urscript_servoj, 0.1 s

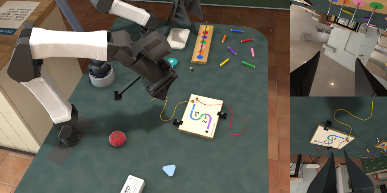R joints 34 -8 111 45 82 -13, 327 -103 922, 37 41 -83, -75 66 -1, 22. L joints -55 -51 157 25 17 -32, 275 337 913, 91 -36 -20, 33 93 -15, 75. Camera 617 -631 1598, -37 56 -74, 88 46 -10
servoj([0.5946, -0.1343, 1.9303, 0.7771, 1.4338, -0.2210]) # right
rq_move(180) # right
servoj([-0.9683, -0.8829, 2.7482, 0.4354, 0.3014, -0.5575]) # left
rq_move(0) # left

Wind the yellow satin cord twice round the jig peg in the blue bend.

servoj([0.7291, -0.1667, 2.0366, 0.7059, 1.4727, -0.1686]) # right
rq_move(163) # right
